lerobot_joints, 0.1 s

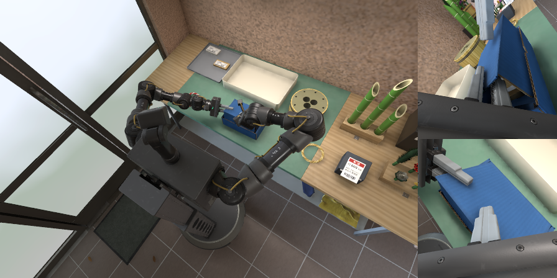R joints 105 26 -110 128 -46 -32 -60, 506 -45 155, 49 46 -74, 83 -50 23, 0. L joints 69 44 -103 110 11 6 -171, 518 37 124, 28 -95 -13, -57 -6 -82, 13. Torso joints 683. Base. Camera -74 -412 1217, 30 37 -88, 53 -83 -17
{"right_j1.pos": 105.4, "right_j2.pos": 25.6, "right_j3.pos": -109.8, "right_j4.pos": 128.2, "right_j5.pos": -46.0, "right_j6.pos": -31.7, "right_j7.pos": -59.8, "right_grip.pos": 0, "left_j1.pos": 68.8, "left_j2.pos": 43.9, "left_j3.pos": -103.4, "left_j4.pos": 110.4, "left_j5.pos": 11.2, "left_j6.pos": 5.9, "left_j7.pos": -170.7, "left_grip.pos": 12, "t1.pos": 682.6, "forward.pos": 0.0, "left.pos": 0.0, "turn_left.pos": 0.0}

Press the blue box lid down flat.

{"right_j1.pos": 105.4, "right_j2.pos": 25.4, "right_j3.pos": -109.8, "right_j4.pos": 128.1, "right_j5.pos": -46.0, "right_j6.pos": -31.6, "right_j7.pos": -59.7, "right_grip.pos": 0, "left_j1.pos": 68.6, "left_j2.pos": 44.0, "left_j3.pos": -103.4, "left_j4.pos": 110.2, "left_j5.pos": 11.2, "left_j6.pos": 6.3, "left_j7.pos": -170.3, "left_grip.pos": 7, "t1.pos": 682.4, "forward.pos": 0.0, "left.pos": 0.0, "turn_left.pos": 0.0}
